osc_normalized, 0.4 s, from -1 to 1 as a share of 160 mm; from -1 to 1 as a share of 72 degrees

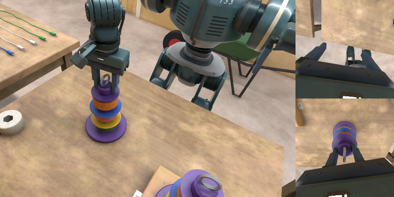R 497 -114 188, -1 0 -100, 23 -97 0, 42. L 302 279 304, 0 0 -100, 0 -100 0, 110. Base. Camera 814 147 567, -65 -27 -71, -50 86 14

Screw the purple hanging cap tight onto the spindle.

[-0.002, 0.004, -0.001, 0.012, -0.001, -0.651, 0.42, 0.000, 0.000, 0.000, 0.000, 0.000, 0.000, -1.00, 0.000, 0.000, 0.000]
